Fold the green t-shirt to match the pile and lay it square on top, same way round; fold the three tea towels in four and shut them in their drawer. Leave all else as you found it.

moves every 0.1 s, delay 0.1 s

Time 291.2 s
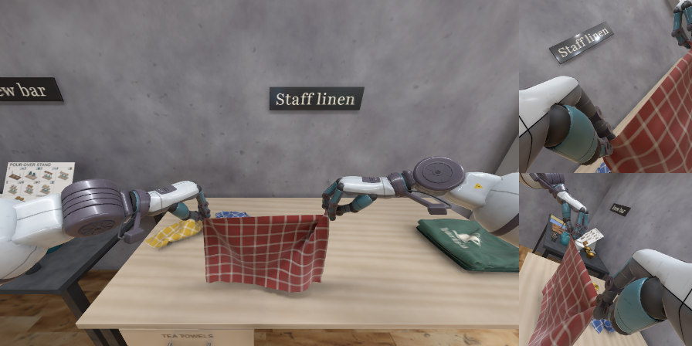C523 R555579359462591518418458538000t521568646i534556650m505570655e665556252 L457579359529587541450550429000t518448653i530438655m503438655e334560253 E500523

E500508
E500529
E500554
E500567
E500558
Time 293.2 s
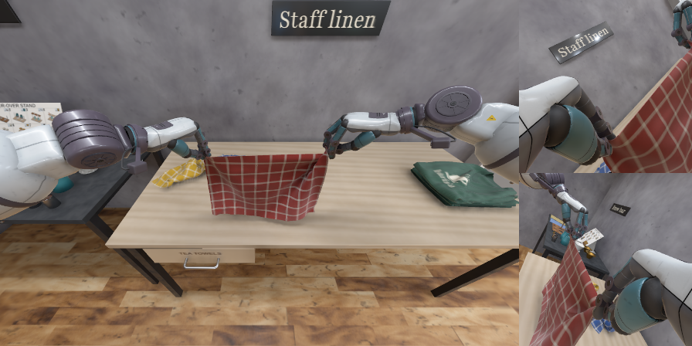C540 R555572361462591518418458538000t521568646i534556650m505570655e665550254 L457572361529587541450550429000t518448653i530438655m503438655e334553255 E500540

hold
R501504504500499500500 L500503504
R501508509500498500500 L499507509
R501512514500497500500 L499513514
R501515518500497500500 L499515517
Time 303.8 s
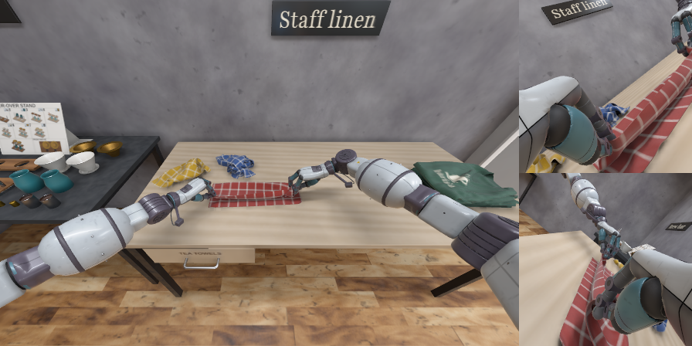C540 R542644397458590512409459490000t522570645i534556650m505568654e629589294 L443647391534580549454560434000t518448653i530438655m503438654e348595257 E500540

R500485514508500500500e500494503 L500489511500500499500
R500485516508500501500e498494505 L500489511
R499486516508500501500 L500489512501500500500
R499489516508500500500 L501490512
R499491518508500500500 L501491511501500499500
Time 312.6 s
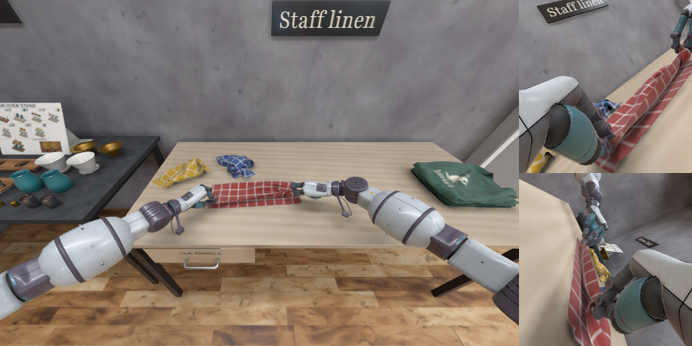C540 R544650394456569557413450493000t522570645i534556650m505568654e640602269 L444654385534581548453559434000t518448653i530438655m503438654e348600252 E500540

R501498497496509508500
R501498497496510508500
R501500496495510507500
R502499496494510506500
R501499496494511506500
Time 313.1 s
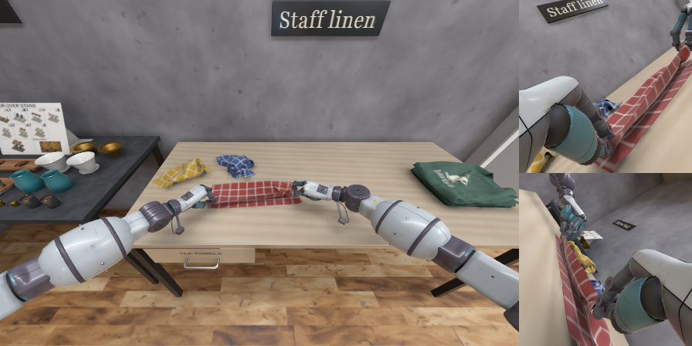C540 R544649392457569557421440513000t522570645i534556650m505568654e642604264 L444654385534581548454559434000t518448653i530438655m503438654e348600252 E500540

R501499496495511506500
R501501495495510506500
R502501496494511506500
R502500496494511506500
R501500496495509505500
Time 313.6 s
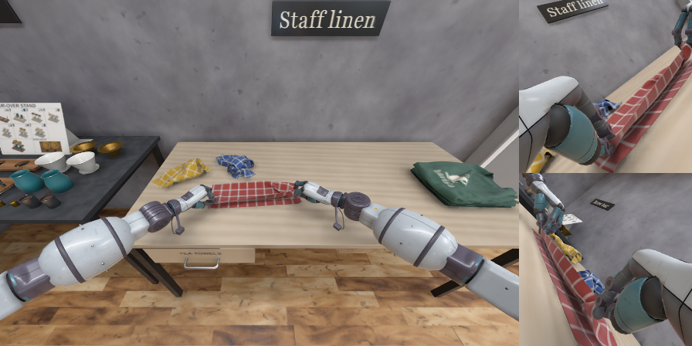C540 R544649390460571558432435534000t522571645i534556650m505568654e645604259 L444654385534581548454559434000t518448653i530438655m503438654e348600252 E500540

R501500496496508504500
R501500497497507504500
R502500498498505503500
hold
hold
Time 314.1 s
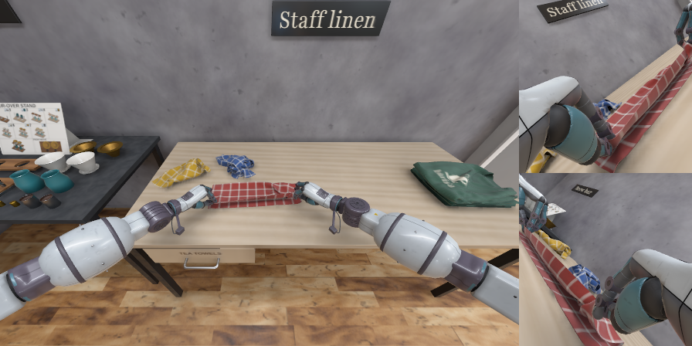C540 R544649389461572558440433544000t522571645i534556650m505567654e646604257 L444654385534581548454559434000t518448653i530438655m503438654e348600252 E500540

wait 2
R502499500t503509495i495492496m502492496
R503498499t501497501i496499499m502495497
R503498499t500479507i498509503m501503500
R503497499t501470508i500516503m501508501
R503497498t502464509i498518503m501513501
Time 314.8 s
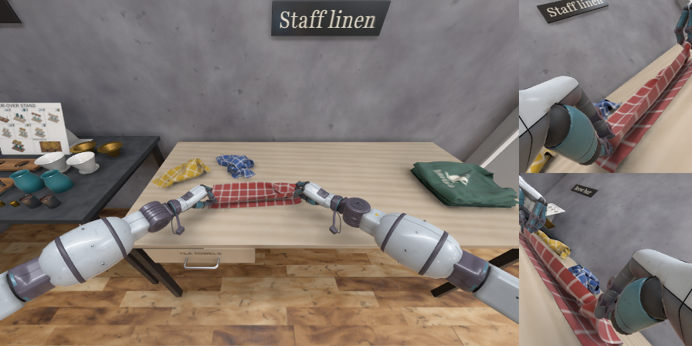C540 R544649388461572558440433543000t520570645i532559651m505568653e646603256 L444654385534581548454559434000t518448653i530438655m503438654e349600252 E500540

R504497499t503455509i498520503m502518501
R504498499t505445510i499526505m503524502
R503497499t505436511i500529507m504530503
R502498498t506447508i500528507m503518501
R501497498t499495500i499510500m499501500
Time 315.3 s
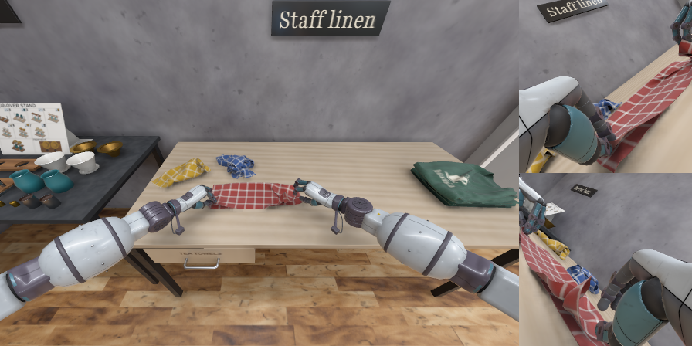C540 R545648388462572558440433544053t524517653i531584655m508596654e647602256 L444654385534581548453559434000t518448653i530438655m503438654e348600252 E500540

R502497496t498512500m498493500
R504495494t499514500i500502500m498493500
R508493492
R510491490
R511490488
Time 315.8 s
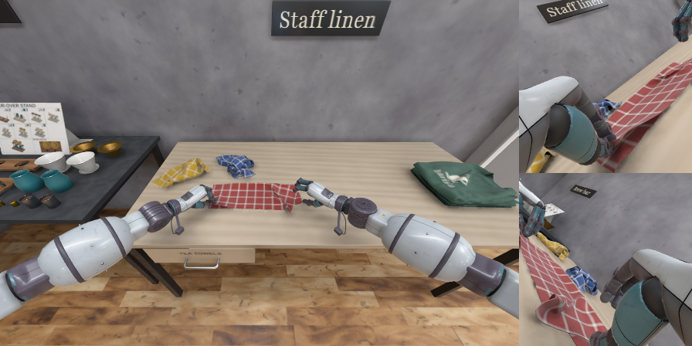C540 R548645385462572558440433544046t522524653i530590655m506591654e651599252 L444654385534581548453559434000t518448653i530438655m503438654e348600252 E500540

R512490488
R512490488
R512490488
R512489487
R513489487
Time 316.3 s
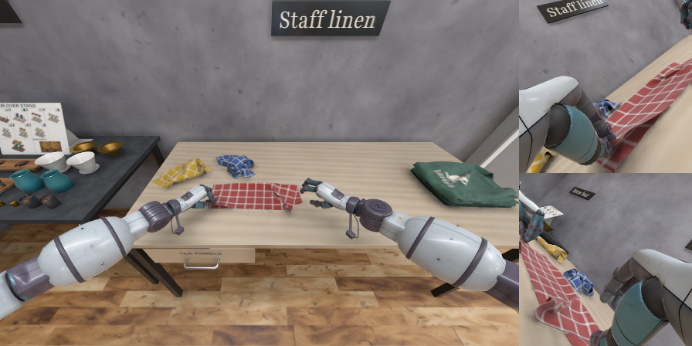C540 R554639378462572558440433544046t522525653i530590655m506591654e656594244 L444654385534581548453559434000t518448653i530438655m503438654e348600252 E500540

R513490487
R513490488
R511492489
R510493490
R507495493
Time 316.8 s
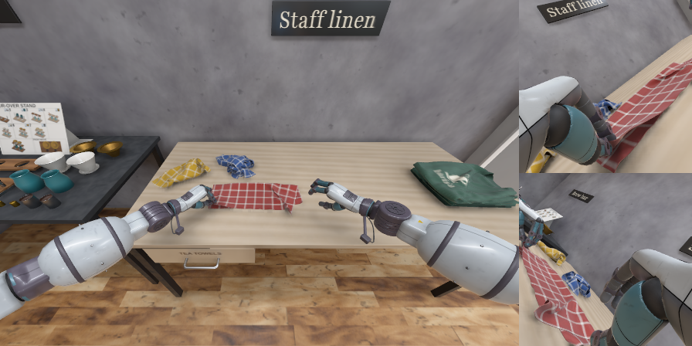C540 R561634371462572558440433544046t522525653i530590655m506591654e660589237 L444654385534581548453559434000t518448653i530438655m503438654e348600252 E500540

R505496495
hold
R501499500
hold
hold
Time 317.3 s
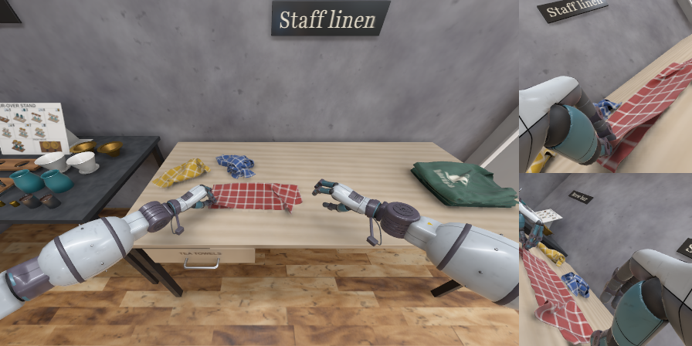C540 R563633369462572558440433544046t522525653i530590655m506591654e661588235 L444654385534581548453559434000t518448653i530438655m503438654e348600252 E500540

R497500498499503500500i500498500m500499500
R493501496498506501500t500503500i500495500m500495500
R489501493497509501500
R486502491496511502500t500504500m500496500
R484501491495514502500i500497500m500499500
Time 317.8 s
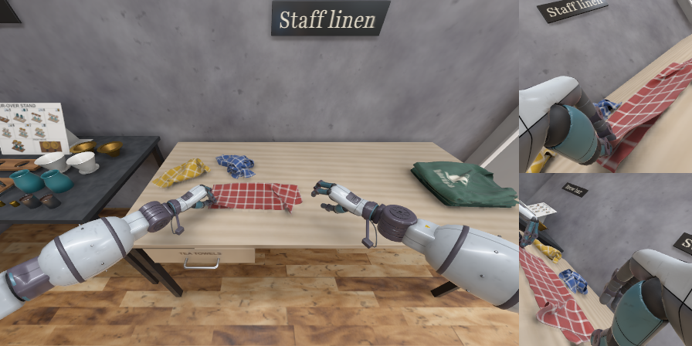C540 R560633367466574559446434552039t522527653i530586655m506587654e662585236 L444654385534581548453559434000t518448653i530438655m503438654e348600252 E500540

R483502491495515501500t500513498i500491498m500496499
R484503492495515501500t499501500i500501500m500499500e497502511
R484504492495515502500t499499500m500501500
R484503493495515502500m500502501
R484504494495515501500
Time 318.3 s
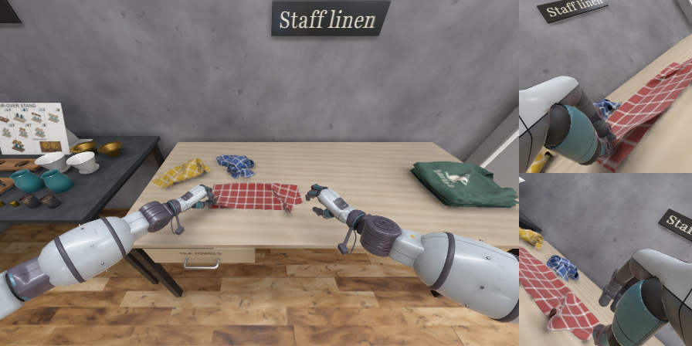C540 R552635363480578559466438570033t521531653i530585655m506585654e659589241 L444654385534581548453559434000t518448653i530438655m503438654e348600252 E500540

R485503497495515501500
R485504498495515501500
R486504500495515501500e479528518
R487505502496515501500
R487505504497515500500
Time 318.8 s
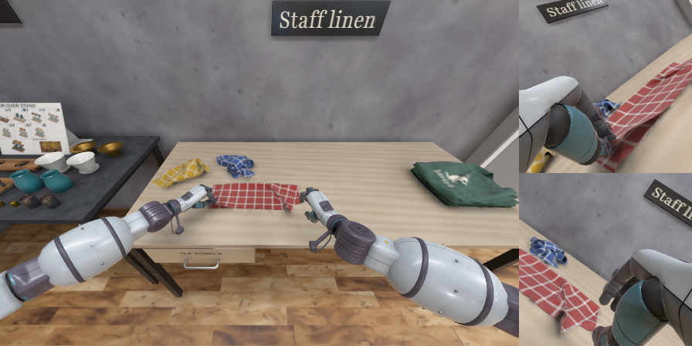C540 R545637362493583555489444582035t521531653i530586655m506586655e649603249 L444654385534581548453559434000t518448653i530438655m503438654e348600252 E500540

R486505504498516500500
R485504505499517500500
R485505506499516499500e460535520
R485506507499516499500e459532521
R485507507499517499500e457531519
